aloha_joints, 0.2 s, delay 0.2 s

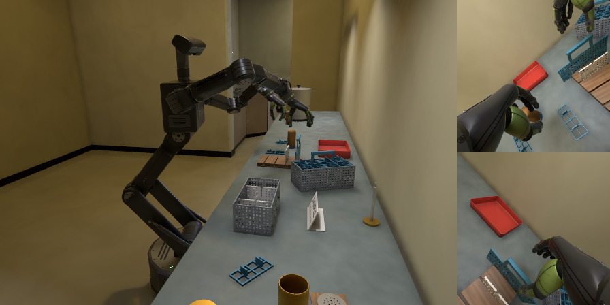R joints 115 16 -120 82 82 -55 71, 605 -40 217, 0 1 -100, 100 4 0, 74, tips 15 4 125, 21 92 126, 4 95 125, -13 94 121, -28 93 108. L joints 56 44 -37 110 54 -92 29, 518 216 203, -2 1 -100, -97 25 2, 25, tips 15 -27 124, 23 -66 125, 7 -67 125, -10 -40 66, -21 -39 60. Torso joints 387. Base. Camera 355 -1566 530, -7 96 -29, 100 6 -3
[0.986, 0.773, -0.650, 1.915, 0.950, -1.606, 0.508, 0.26, 0.015, -0.027, 0.124, 0.023, -0.066, 0.125, 0.007, -0.067, 0.125, -0.010, -0.040, 0.066, -0.021, -0.039, 0.060, 2.010, 0.272, -2.086, 1.438, 1.425, -0.955, 1.235, 0.77, 0.015, 0.004, 0.125, 0.021, 0.092, 0.126, 0.004, 0.095, 0.125, -0.013, 0.094, 0.121, -0.028, 0.093, 0.108, 0.387, 0.000, 0.000, 0.000]

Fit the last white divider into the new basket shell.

[0.986, 0.773, -0.650, 1.915, 0.949, -1.606, 0.509, 0.25, 0.015, -0.027, 0.124, 0.023, -0.066, 0.125, 0.007, -0.067, 0.125, -0.010, -0.041, 0.065, -0.021, -0.039, 0.060, 1.956, 0.218, -2.069, 1.424, 1.337, -1.125, 1.532, 0.43, 0.015, 0.021, 0.125, 0.021, 0.076, 0.126, 0.004, 0.075, 0.125, -0.013, 0.074, 0.122, -0.028, 0.072, 0.109, 0.388, 0.000, 0.000, 0.000]
